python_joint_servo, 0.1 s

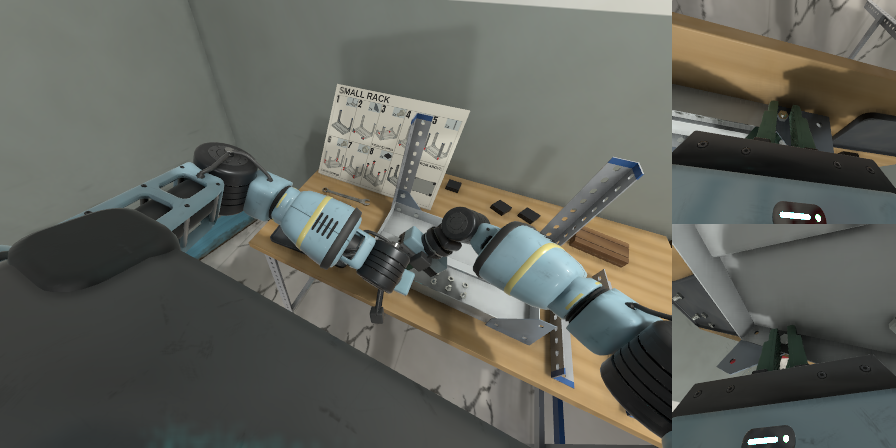R joints 84 7 -88 59 105 -64 -141, 493 67 25, -24 51 -83, -1 -85 -52, 12. L joints 92 24 -107 109 42 -74 97, 460 71 22, 44 -1 -90, 1 100 -1, 18. Torso joints 477. Base. Head 28 49. Camera 133 37 576, 58 31 -75, 47 -88 0
right.servo_j([1.473, 0.121, -1.542, 1.029, 1.827, -1.123, -2.463])
right.gripper.move(0.012)
left.servo_j([1.605, 0.427, -1.869, 1.895, 0.733, -1.288, 1.690])
left.gripper.move(0.018)
torso.move(0.477)
base.move(0.000, 0.000, 0.000)
head.move(0.494, 0.850)

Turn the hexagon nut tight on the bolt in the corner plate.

right.servo_j([1.472, 0.121, -1.542, 1.029, 1.827, -1.121, -2.463])
right.gripper.move(0.000)
left.servo_j([1.486, 0.657, -1.777, 1.963, 0.617, -0.880, 1.728])
